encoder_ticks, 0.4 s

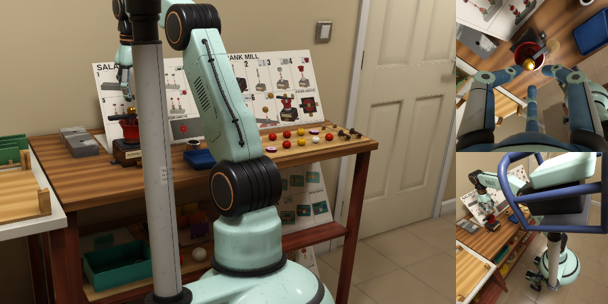R joints -4 22 62 -1 85 166, 541 35 213, 1 -1 -100, -95 -31 0, 39, tips 0 -28 147, 24 14 146, -24 14 146. Torso joints 192. Base. Camera -824 517 600, 80 -48 -37, -50 -86 4
2001,2293,2758,2034,3017,3935,39,0,-28,147,24,14,146,-24,14,146,192,0,0,2048

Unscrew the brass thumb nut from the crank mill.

1999,2311,2792,2034,2965,3947,39,0,-28,146,24,14,147,-24,14,147,192,0,0,2048
